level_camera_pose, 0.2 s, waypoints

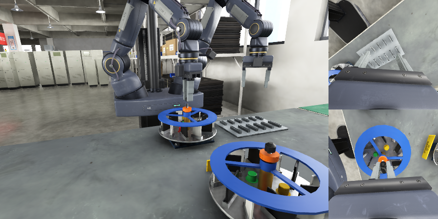R 82 139 632, 0 100 0, 33 0 -94, 17. L 392 124 783, 0 100 0, 93 0 -38, 77. Base. Camera 296, -1 28 96, 100 3 0
R520535408500600500533500406017 L598531446500600500593500462077 B500500500

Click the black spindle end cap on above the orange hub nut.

R520536408499600500533500406000
